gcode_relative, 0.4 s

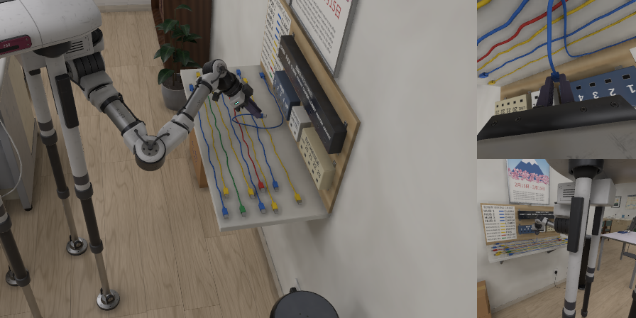R 724 -302 902, 55 -45 -70, 64 77 0, 14. Base. Camera -211 -1331 1988, 47 55 -69, 81 -58 8

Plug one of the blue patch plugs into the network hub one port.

G91 G1 X36.1 Y76.7 Z11.0 A0.2 B-0.2 C13.4 S0.0
